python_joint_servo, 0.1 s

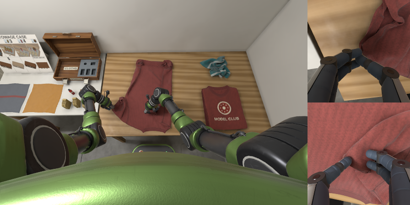R joints -25 11 56 41 -74 73, 424 14 31, 1 -1 -100, 46 -89 1, 27, tips 0 -23 146, 12 22 146, -12 22 146. L joints 25 10 61 30 -97 47, 442 326 48, 1 0 -100, -26 -97 0, 0, tips 0 2 142, 12 -3 145, -12 -2 145. Torso joints 841. Base. Head 0 68. Camera 91 1 1021, 37 0 -93, 0 -100 0
right.servo_j([-0.437, 0.199, 0.977, 0.716, -1.293, 1.282])
right.gripper.move(0.027)
right.move_thumb(0.000, -0.023, 0.146)
right.move_index(0.012, 0.022, 0.146)
right.move_middle(-0.012, 0.022, 0.146)
left.servo_j([0.431, 0.177, 1.061, 0.527, -1.701, 0.817])
left.gripper.move(0.000)
left.move_thumb(0.000, 0.002, 0.142)
left.move_index(0.012, -0.003, 0.145)
left.move_middle(-0.012, -0.002, 0.145)
torso.move(0.841)
base.move(0.000, 0.000, 0.000)
head.move(-0.002, 1.185)

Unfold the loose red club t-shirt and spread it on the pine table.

right.servo_j([-0.449, 0.210, 0.943, 0.702, -1.264, 1.282])
right.gripper.move(0.028)
right.move_thumb(0.000, -0.023, 0.145)
left.move_thumb(0.000, 0.005, 0.144)
left.move_index(0.012, -0.004, 0.146)
left.move_middle(-0.012, -0.004, 0.146)
